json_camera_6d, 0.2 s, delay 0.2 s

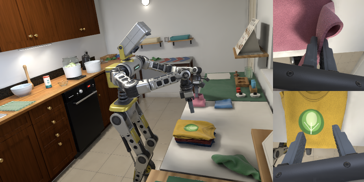R 313 100 1168, 27 92 29, -12 33 -94, 50. L 489 40 1666, -2 100 -4, -40 -4 -92, 7. Base. Camera 1501, -14 -94 -31
{"right": {"position": [0.313, 0.100, 1.168], "rotation": [0.955, -0.222, -0.199, -0.119, 0.327, -0.937], "gripper": 0.050}, "left": {"position": [0.489, 0.040, 1.666], "rotation": [0.917, 0.000, -0.400, -0.399, -0.043, -0.916], "gripper": 0.007}, "base": [0.000, 0.000, 0.000]}

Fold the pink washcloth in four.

{"right": {"position": [0.313, 0.100, 1.168], "rotation": [0.955, -0.222, -0.199, -0.119, 0.327, -0.938], "gripper": 0.050}, "left": {"position": [0.501, 0.048, 1.695], "rotation": [0.916, -0.003, -0.402, -0.393, -0.218, -0.894], "gripper": 0.005}, "base": [0.000, 0.000, 0.000]}
